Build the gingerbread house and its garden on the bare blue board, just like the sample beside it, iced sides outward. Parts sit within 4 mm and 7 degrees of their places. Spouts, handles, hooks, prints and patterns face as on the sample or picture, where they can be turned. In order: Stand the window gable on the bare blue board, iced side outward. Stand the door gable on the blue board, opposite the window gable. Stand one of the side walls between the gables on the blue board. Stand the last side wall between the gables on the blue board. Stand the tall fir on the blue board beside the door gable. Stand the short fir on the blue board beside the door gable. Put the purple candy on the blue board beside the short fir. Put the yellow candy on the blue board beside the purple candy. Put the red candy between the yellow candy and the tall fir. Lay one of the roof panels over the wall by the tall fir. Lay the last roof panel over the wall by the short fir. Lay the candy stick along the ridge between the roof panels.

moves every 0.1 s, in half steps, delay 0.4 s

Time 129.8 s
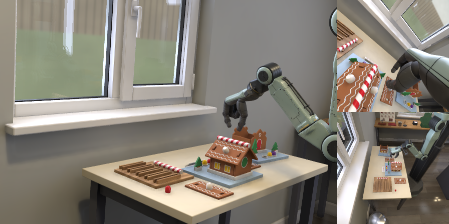C509 R568576663504599516435491575016t520532649i521581650m508553589r487549580e648575602

R447534417483514524500
R451540417482516522500
R454544418482516522500
R454548418484516523500
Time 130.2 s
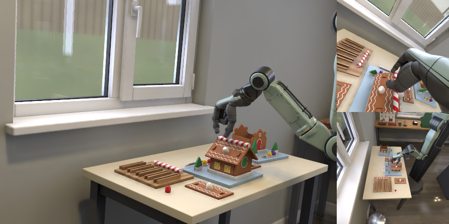C509 R554580644490599504446491584016t520532649i521581650m508553589r487549580e649575603

R455552420484514523500
R456556421484514521500
R455556429486512518500
R452552437489508514500
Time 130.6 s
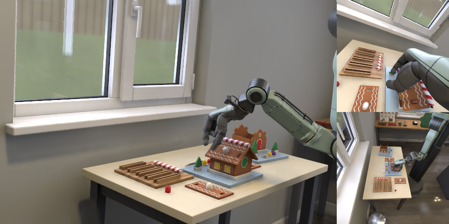C509 R541589623471595493460494591016t520532649i521581650m508553589r487549580e651575605

R455548448491506509500
R458540463
R464530475496500502500
R472520487499500503500
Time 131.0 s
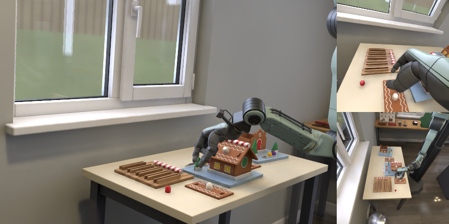C509 R531599608458590489469497595016t520532649i521581650m508553590r487549580e649575606

R481514493
R488508497
R492504497
R495502498
